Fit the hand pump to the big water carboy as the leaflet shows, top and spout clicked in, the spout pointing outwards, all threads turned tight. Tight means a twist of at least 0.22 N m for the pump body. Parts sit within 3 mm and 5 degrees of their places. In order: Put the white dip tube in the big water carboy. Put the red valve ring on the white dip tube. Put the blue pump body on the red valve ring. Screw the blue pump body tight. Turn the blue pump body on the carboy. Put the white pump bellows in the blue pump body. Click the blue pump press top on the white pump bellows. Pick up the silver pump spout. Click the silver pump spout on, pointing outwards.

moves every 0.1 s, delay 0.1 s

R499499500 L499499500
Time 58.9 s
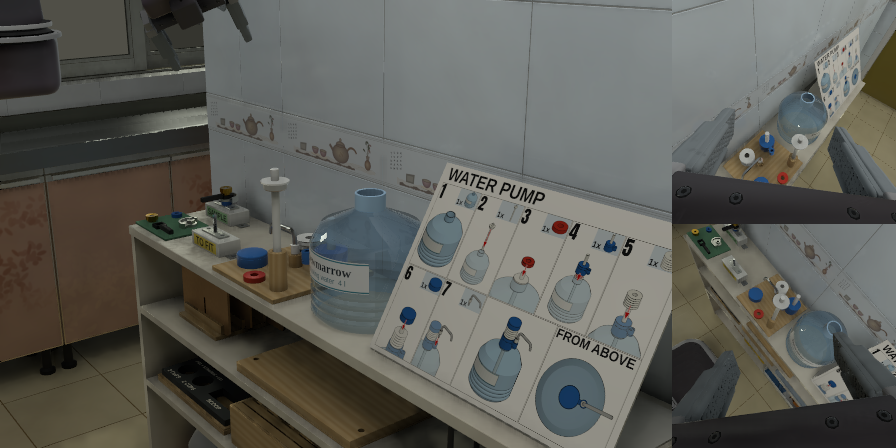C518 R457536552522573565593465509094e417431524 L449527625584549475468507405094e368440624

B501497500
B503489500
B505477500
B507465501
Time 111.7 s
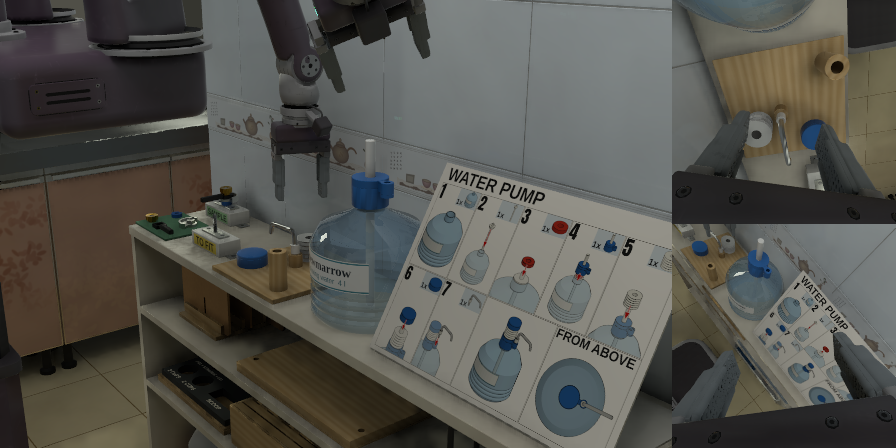C518 R513536504521573565593465509094e473431476 L484609621500600499411499455067e457491603

L494512512496452496500
L495512512494453492500
L497512513493454488500
L499513515495454485500
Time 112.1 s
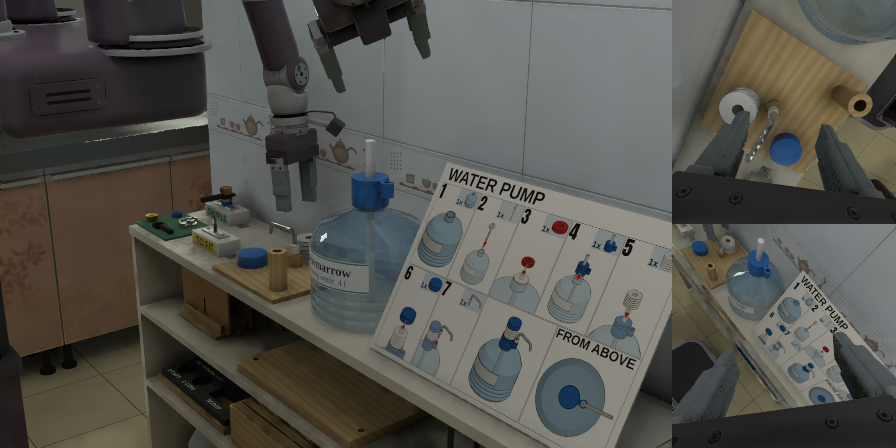C518 R513536504521573565593465509094e473431476 L482615626513599494461499408067e451496610

L499514518498454484500
L500515521500455485500
L502516522502458486500
L505514519503467489500
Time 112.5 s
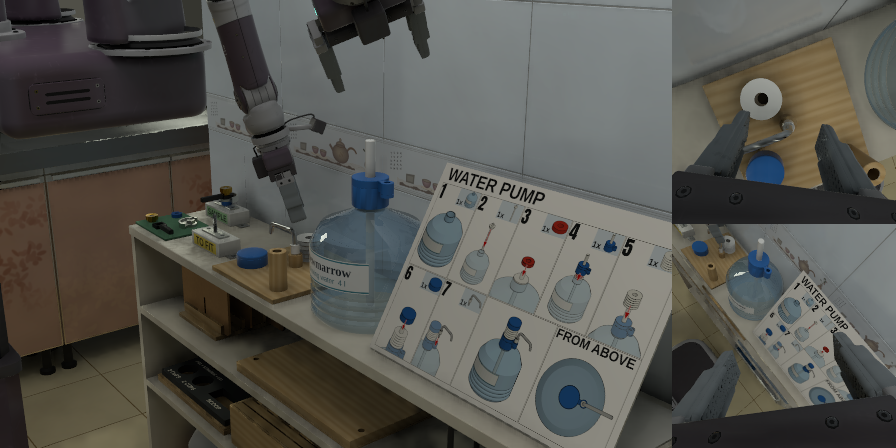C518 R513536504521573565593465509094e473431476 L482621634532595505518499402067e443503610

L507511515503477492500
L506506509503488496500
hold
hold
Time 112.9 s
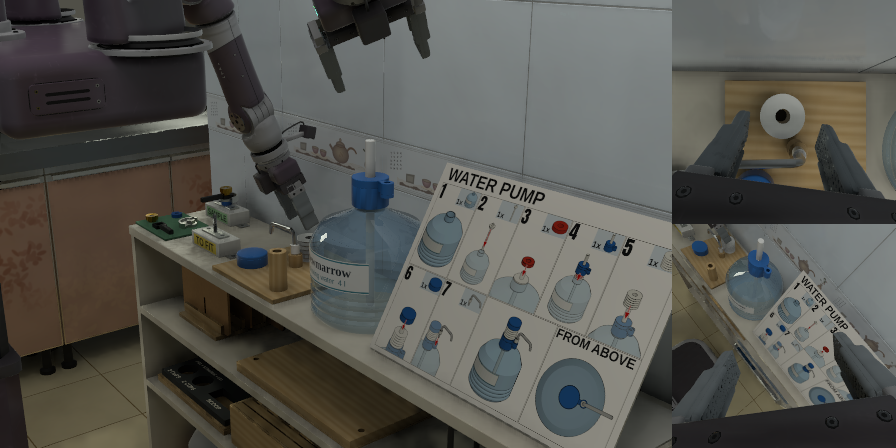C518 R513536504521573565593465509094e473431476 L484625639537591518546499411067e438513604

hold
L499499500500501499500
hold
Re495503502 L503505502
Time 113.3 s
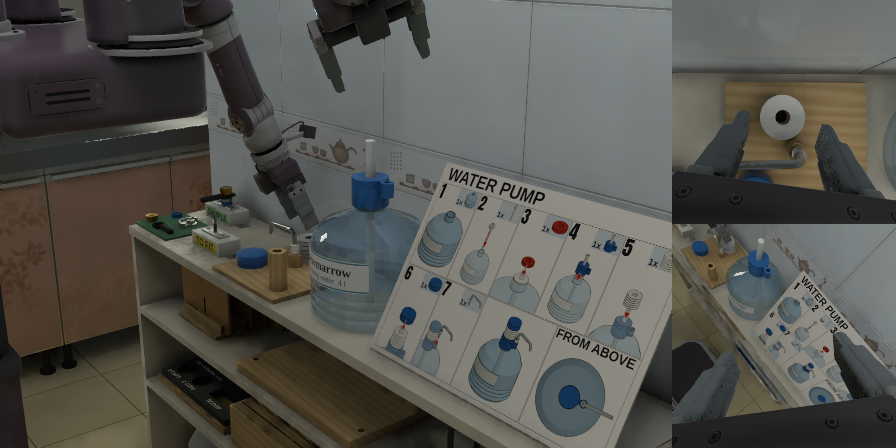C518 R513536504521573565593465509094e473431476 L484625639538591518545499411067e437513603

L508516504
L509523504
L508523504
L504520502
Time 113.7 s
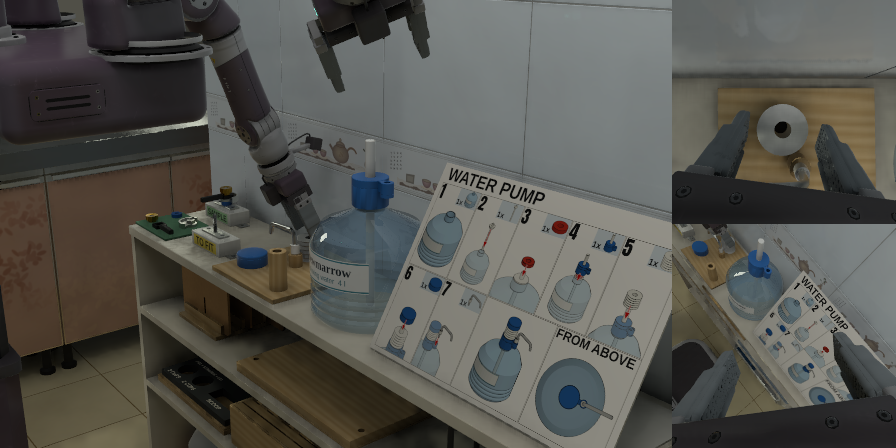C518 R513536504521573565593465509094e472432477 L488632641538591518545499411067e440519605

L501516501
L499510500
hold
L500500500
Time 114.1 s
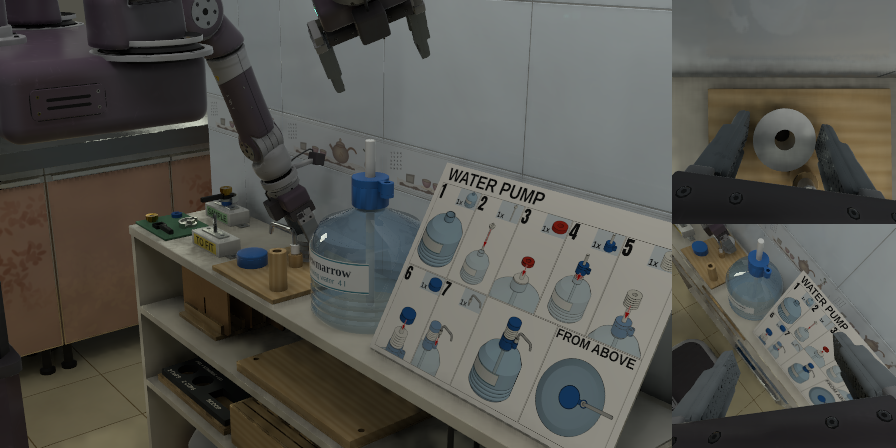C518 R513536504521573565593465509094e472432477 L488638641538591518545499411067e440527606

hold
hold
hold
L499499499500500500482
hold
